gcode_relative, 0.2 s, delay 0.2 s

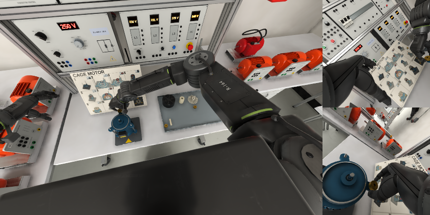R 455 160 179, 0 0 -100, 34 94 0, 17, tips 12 19 105, 13 60 105, 5 38 58, -8 35 52, -18 34 47. L 429 382 337, 38 -18 -91, -82 38 -42, 81, tips 13 10 103, 18 -89 104, 3 -90 105, -11 -90 102, -24 -88 86. Base. Camera 118 -11 720, 49 -10 -86, -20 -98 0

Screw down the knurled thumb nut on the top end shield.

T1 G91 G1 X0.0 Y0.0 Z0.0 A0.0 B0.0 C0.0 S3.5
T1 M100 (thumb) 0.7 5.3 -0.8
T1 M100 (index) -0.1 -4.5 -0.8
